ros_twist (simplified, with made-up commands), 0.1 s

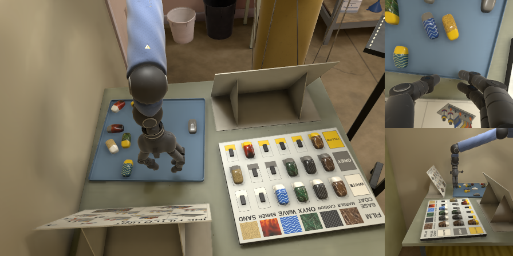R 862 -650 80, 0 2 -100, -1 100 2, 39, tips 0 -31 177, 15 30 178, -15 31 178. Base. Camera 1343 -518 886, -61 -4 -79, 2 100 -6

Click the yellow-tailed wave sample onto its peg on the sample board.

twist: {linear: {x: -0.059, y: -0.227, z: 0.002}, angular: {x: -0.06, y: -0.01, z: -0.09}}
gripper: {position: 0.039}
thumb: {thumb_x: 0.000, thumb_y: 0.000, thumb_z: 0.000}
index: {index_x: 0.000, index_y: 0.000, index_z: 0.000}
middle: {middle_x: 0.000, middle_y: 0.000, middle_z: 0.000}
cmd_vel: {linear: {x: 0.000, y: 0.000}, angular: {z: 0.00}}
